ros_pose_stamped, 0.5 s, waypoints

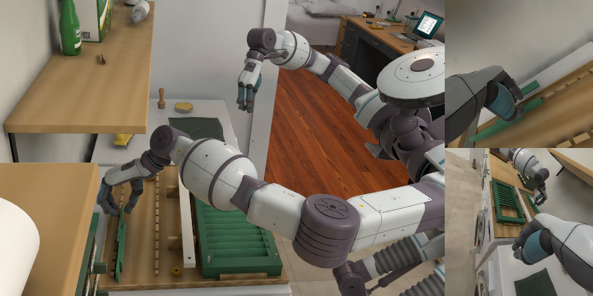R 551 -401 189, 0 0 -100, 58 82 0, 0, tips 22 51 153, 33 64 154, 9 63 154. L 974 50 78, 9 0 -100, -100 1 -9, 16, tips 22 -40 153, 30 -76 155, 5 -76 155. Base. Camera 873 1059 825, -14 -87 -48, -99 12 7
right_pose: {position: {x: 0.5506, y: -0.4006, z: 0.1891}, orientation: {x: 0.302, y: 0.953, z: 0.000, w: 0.002}}
right_gripper: {position: 0.0000}
right_thumb: {thumb_x: 0.0218, thumb_y: 0.0509, thumb_z: 0.1527}
right_index: {index_x: 0.0333, index_y: 0.0640, index_z: 0.1544}
right_middle: {middle_x: 0.0088, middle_y: 0.0632, middle_z: 0.1538}
left_pose: {position: {x: 0.9741, y: 0.0503, z: 0.0783}, orientation: {x: -0.704, y: 0.709, z: -0.030, w: 0.031}}
left_gripper: {position: 0.0162}
left_thumb: {thumb_x: 0.0215, thumb_y: -0.0396, thumb_z: 0.1535}
left_index: {index_x: 0.0298, index_y: -0.0761, index_z: 0.1546}
left_middle: {middle_x: 0.0055, middle_y: -0.0763, middle_z: 0.1548}
base: {forward: 0.0000, left: 0.0000, turn_left: 0.000}

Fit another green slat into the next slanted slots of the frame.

right_gripper: {position: 0.0001}
right_thumb: {thumb_x: 0.0222, thumb_y: 0.0523, thumb_z: 0.1520}
right_index: {index_x: 0.0335, index_y: 0.0625, index_z: 0.1540}
right_middle: {middle_x: 0.0087, middle_y: 0.0624, middle_z: 0.1535}
left_pose: {position: {x: 0.9742, y: 0.0493, z: 0.0512}, orientation: {x: -0.706, y: 0.707, z: -0.027, w: 0.033}}
left_gripper: {position: 0.0164}
left_thumb: {thumb_x: 0.0217, thumb_y: -0.0393, thumb_z: 0.1536}
left_index: {index_x: 0.0298, index_y: -0.0764, index_z: 0.1550}
left_middle: {middle_x: 0.0054, middle_y: -0.0765, middle_z: 0.1549}
base: {forward: -0.0001, left: 0.0000, turn_left: 0.000}
